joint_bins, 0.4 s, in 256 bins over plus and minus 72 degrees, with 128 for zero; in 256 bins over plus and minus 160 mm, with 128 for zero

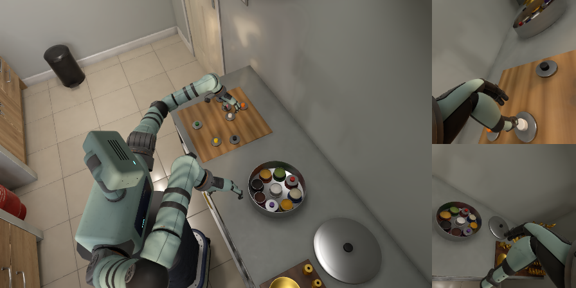R joints 143 46 -88 109 -110 97 -117, 404 21 368, 0 0 -100, 100 0 0, 81, tips 13 -10 103, 18 89 104, 3 90 105. L joints -6 65 35 83 110 -88 -10, 380 621 79, 0 0 -100, -98 21 0, 34, tips 12 -16 104, 18 -63 105, 3 -63 105. Torso joints 229. Base. Camera 489 -365 1232, -12 55 -82, 99 8 -9

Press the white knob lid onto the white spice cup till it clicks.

128 128 128 128 128 128 128 255 128 128 128 128 128 128 128 128 128 127 127 130 124 129 127 122 111 128 128 128 128 128 128 128 128 128 128 128 128 128
